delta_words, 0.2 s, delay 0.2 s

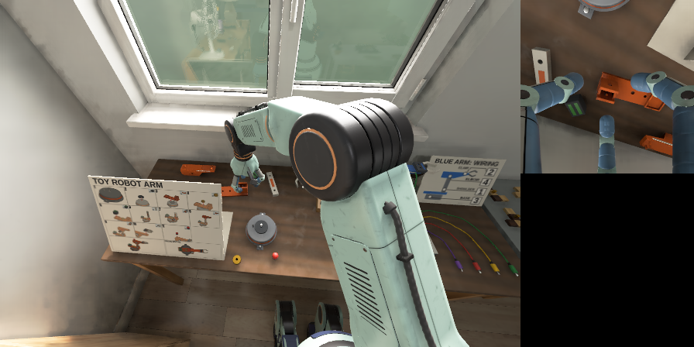R -53 579 420, 0 100 -1, -99 0 14, 56, tips 0 -36 147, 31 18 147, -31 18 146. Base. Camera 724, 0 78 63, 100 0 0

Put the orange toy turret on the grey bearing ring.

R left 25 down 52 away 54 ccw 11t500500499i500500500m500500500 B500500500
